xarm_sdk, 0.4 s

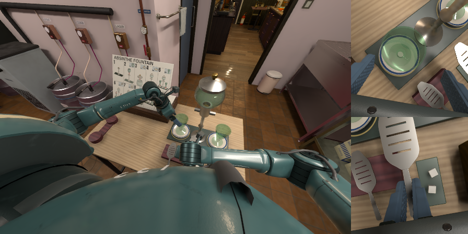R 330 41 111, 35 1 -94, 2 -100 -1, 10. L 484 167 178, 27 -39 -88, -77 -63 5, 98. Base. Head 20 49. Camera 103 27 641, 62 23 -75, 35 -94 0
right.set_servo_cartesian([329.6, 41.3, 110.6, -179.6, -20.3, 1.1])
right.set_gripper_position(75)
left.set_servo_cartesian([484.2, 167.2, 178.4, 177.1, -28.4, -49.4])
left.set_gripper_position(760)
base.move(0.0, 0.0, 0.0)
head.move(20.4, 48.7)

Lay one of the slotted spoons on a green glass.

right.set_servo_cartesian([385.1, -23.2, 160.4, -179.6, -20.2, 0.5])
right.set_gripper_position(60)
left.set_servo_cartesian([437.4, 163.9, 173.2, 174.7, -21.8, -32.7])
left.set_gripper_position(451)
